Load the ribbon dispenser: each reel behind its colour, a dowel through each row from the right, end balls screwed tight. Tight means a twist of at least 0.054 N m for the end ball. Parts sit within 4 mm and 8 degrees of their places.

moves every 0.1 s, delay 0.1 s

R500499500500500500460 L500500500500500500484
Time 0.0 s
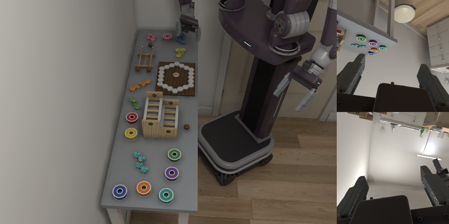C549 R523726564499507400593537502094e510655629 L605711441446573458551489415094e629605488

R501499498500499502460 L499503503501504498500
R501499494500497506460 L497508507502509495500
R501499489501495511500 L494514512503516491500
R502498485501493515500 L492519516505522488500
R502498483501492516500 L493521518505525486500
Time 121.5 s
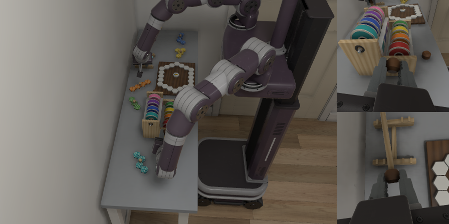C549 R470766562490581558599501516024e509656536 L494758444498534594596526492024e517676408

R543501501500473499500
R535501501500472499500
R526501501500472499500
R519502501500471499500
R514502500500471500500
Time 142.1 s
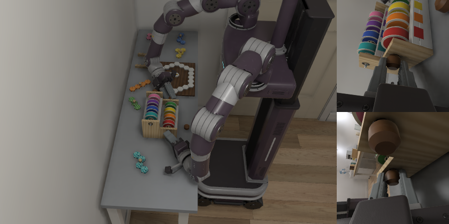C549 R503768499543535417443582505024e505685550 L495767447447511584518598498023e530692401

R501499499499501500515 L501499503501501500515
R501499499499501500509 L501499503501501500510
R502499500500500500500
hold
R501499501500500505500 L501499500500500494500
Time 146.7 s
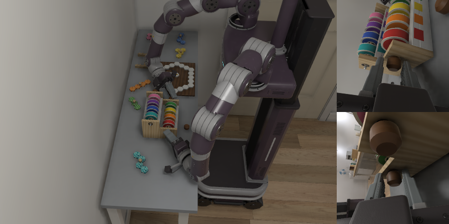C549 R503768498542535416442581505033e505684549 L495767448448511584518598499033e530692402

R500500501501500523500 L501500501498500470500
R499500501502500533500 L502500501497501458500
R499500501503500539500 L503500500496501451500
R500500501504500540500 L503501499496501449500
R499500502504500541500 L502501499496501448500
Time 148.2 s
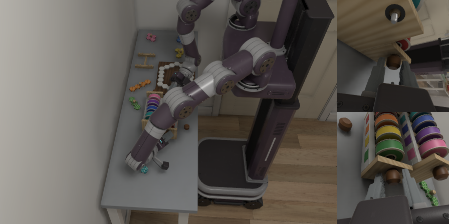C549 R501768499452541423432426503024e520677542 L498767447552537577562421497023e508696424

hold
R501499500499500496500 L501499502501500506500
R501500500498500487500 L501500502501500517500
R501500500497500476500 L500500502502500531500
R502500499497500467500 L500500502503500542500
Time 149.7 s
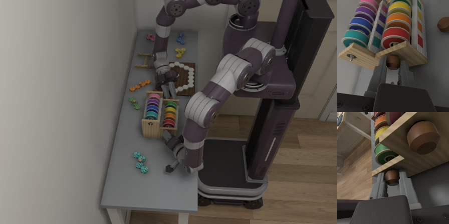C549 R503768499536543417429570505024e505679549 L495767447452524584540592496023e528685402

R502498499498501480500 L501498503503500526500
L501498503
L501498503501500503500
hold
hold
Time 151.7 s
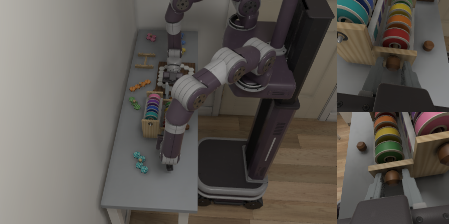C549 R502769498481557420403477507033e514667545 L497767448513558580599487494033e512671415

R499498501503500541500 L503499500496501447500
R499498501503500537500 L504499500496501453500
R499498501502500530500 L504499501497501462500
R500498501501500520486 L503499502499500475485
R501498501500501510500 L503499502500500488500
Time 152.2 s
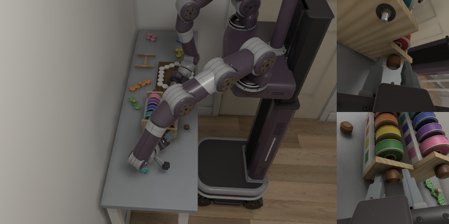C549 R501768498454542422429429504032e520676542 L497767448550539577566425496031e508694424

hold
hold
R501499501499500495500 L502499501501500507500
R501500500498500487500 L501499502502500518500
R501500500497500477500 L500500502502500530500
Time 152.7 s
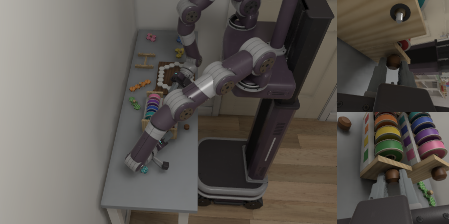C549 R501769499455543422427432505024e519675542 L497767448547541578570429495023e508690423

R502500500497500467500 L500500502503500542500
R502499499497500461500 L500500502503501549500
R502499499497500460500 L499499502503501551500
R502499499497500460500 L499498503503500552500
R502499499497500460500 L499498503504500552500
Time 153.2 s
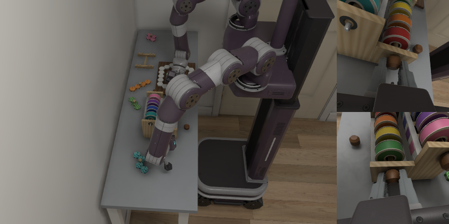C549 R502769499486558420401485507024e512666546 L496768448507559580600497493023e514669413

R502498499497500460500 L499498503504500551500
R502498499497501460500 L499498503504500551500
R502498499497501459500 L499497503504499552500
R502497499496500460500 L499497503505499552500
R502497499496500464500 L499497503504499548500
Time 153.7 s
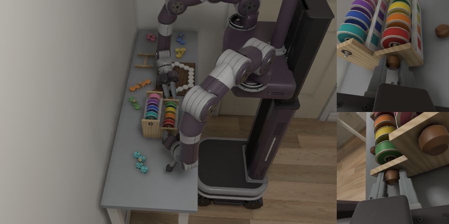C549 R503769499527550418416555506024e505675549 L496767448460538583562578495023e527680403

R502498499497501470500 L500497503504499539500
R502498499498501480515 L501497503503500526515
R501498499499501491509 L501498503502500513509
R501499500 Le497504497
hold
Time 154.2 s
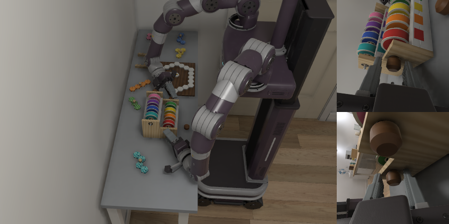C549 R503768498542535416443582505033e505684549 L495767448447510584517599499032e531693403

R501500500500500505500 L501499500500500494500
R500500500500500513500 L501500500499500483500
R500500500501500524500 L501500501498501469500
R500500500502500533500 L501500500497501457500
R500501501503500538500 L502501499496501451500
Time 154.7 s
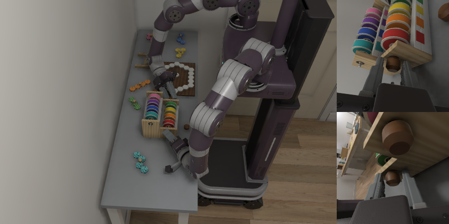C549 R502768498532545417424565506033e505675549 L495767448454527584547588497032e526681403

R500500501504500540500 L503501499495501448500
R499500501504500541500 L503500500495501448500
R499500502504500541500 L503500500496501448500
R499500502504500541500 L503500500496501448500
R499499502503500540500 L503499499495501449500
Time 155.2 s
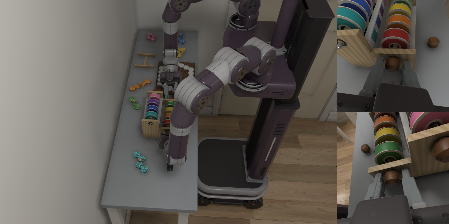C549 R502769498493559420400498507033e512666546 L497768448497558582599514494032e514669413

R498499501503500541500 L503499499495501448500
R498499501503500541500 L503499500496501448500
R499498501503500537500 L503499501497501453500
R500498501502500530500 L503499501497501461500
R500497501501500520486 L503499501498500475486
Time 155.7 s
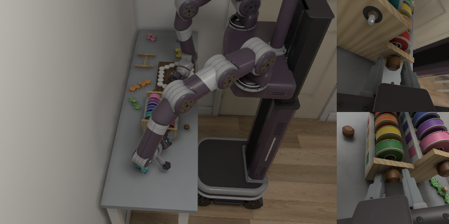C549 R501769499457545422424435504033e519675542 L497767448545544578573432495032e508691423

R500498501500501510500 L503499501500500488500
hold
L502499502
R500499500499500497500 L501499502501500506500
R501499500499500492500 L501499502501500517500
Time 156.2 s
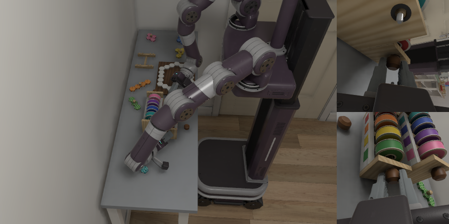C549 R501768499451541423432427504024e520677542 L498767448551538577563423496023e508695424

R501499500498500485500 L500500502502500531500
R501500500498500479500 L500500502503500543500
R501500499498500476500 L499500502503500550500
R501499499498500476500 L499499502503500551500
R501499499498500475500 L499498502503500551500
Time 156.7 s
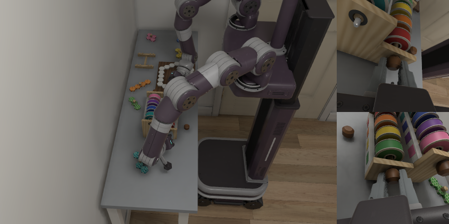C549 R501769499468552421411455506024e516670544 L497768448512559580599488494023e512671416

R502499499498500475500 L499498502504501551500
R501499499498500475500e496494502 L499498503504500552500e521507476
R501499499498500475500e491495503 L499497503504500552500
R501499499498500475500 L500497503504500552500
R501499499498501475500 L499497503504500553500
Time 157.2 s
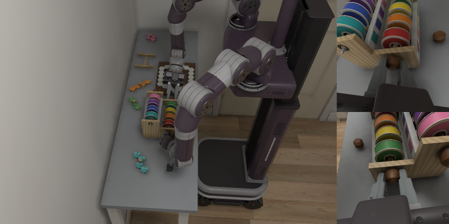C549 R502769499492559420400494506024e512666546 L496767448467545583576565494023e523676404

R501499499498501477500 L499497503504499548500
R502499500498500481500 L500497503504499539500
R502499500498500488500 L501497503503500526500
R502499501499500494500 L501498502501500513500
R501499501
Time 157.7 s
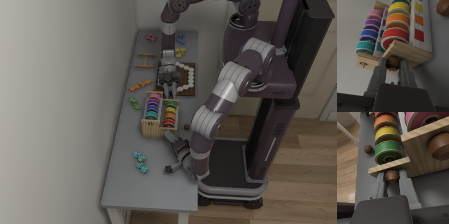C549 R502769498509557419404525507024e509668548 L495767448447512584519598498024e530692402

hold
hold
R502499500499500493500
R502499500499500485500
R502499500498500477500
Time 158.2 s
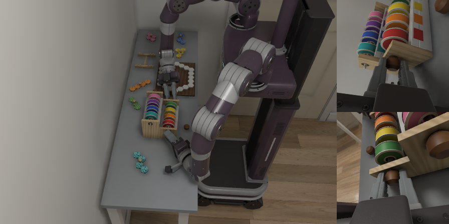C549 R502769498515556418407535507024e508669548 L496767448447512584518598498024e530692402

R502498500497500472500
R502498500497500470500
R502499500498500470500 L499499503501500501500
R502499501498500475500 L499499503
R502499501498501481500
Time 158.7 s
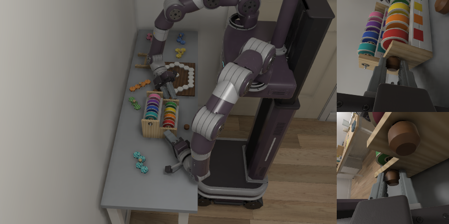C549 R503768498539539417435576505024e505682549 L495767448447511584518598498024e531693402

R502499501499501490500
hold
R501499501500500499500
hold
hold
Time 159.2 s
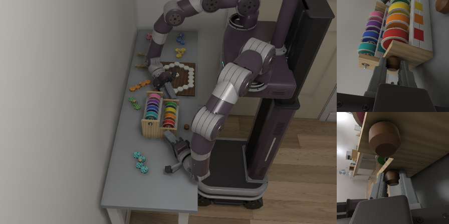C549 R503768498542535416442582505024e505685550 L495767448447511584518598498023e530693402

R501499501500500500516 L501499502500501500517
hold
hold
R501499500
R501499502 L501498498
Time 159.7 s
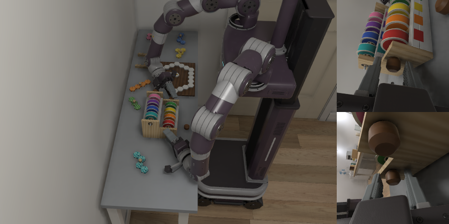C549 R503768499542535416443582505040e505685550 L495767448447511584518598498040e530693402

R501499512 L500498488
R502499523500500502500 L498495479498499498500
R500499524500500512500 L497485485490496491500
R498499519501500522500 L498473497483494485500
R496498512502500527500 L499466508479493481500
